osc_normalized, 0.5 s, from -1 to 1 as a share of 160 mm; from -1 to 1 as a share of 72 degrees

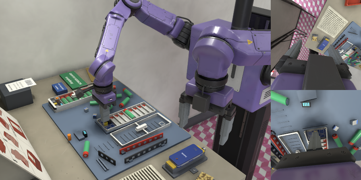R 531 -190 847, 0 0 -100, -4 -100 0, 0. L 522 256 1067, 0 0 -100, 27 -96 0, 94. Base. Camera 990 600 1505, -52 -68 -51, -80 61 0

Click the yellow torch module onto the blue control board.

[-0.001, 0.000, -0.115, 0.000, 0.000, 0.000, 0.99, 0.000, 0.000, 0.000, 0.000, 0.000, 0.000, -1.00, 0.000, 0.000, 0.000]
